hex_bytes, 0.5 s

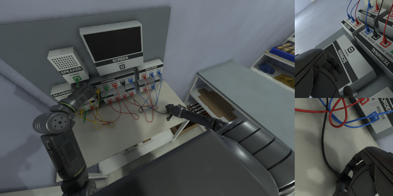R 179 720 411, 18 98 9, -43 -1 90, 8, tips 15 24 91, 15 52 92, 6 38 52, -8 36 47, -18 35 42. L -294 337 325, -46 18 87, -88 0 -47, 14, tips 14 -21 90, 14 -58 91, 5 -37 62, -8 -34 55, -18 -33 50. Base. Head -25 52. Camera 1576, 0 79 61, 100 0 0

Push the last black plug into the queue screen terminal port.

7EE7F68297D92587B2FFF7FF7E980580080080080080080080080080080080080080080A7FC800800800D2A800800800800800800800800800800800800800800800800800800800800
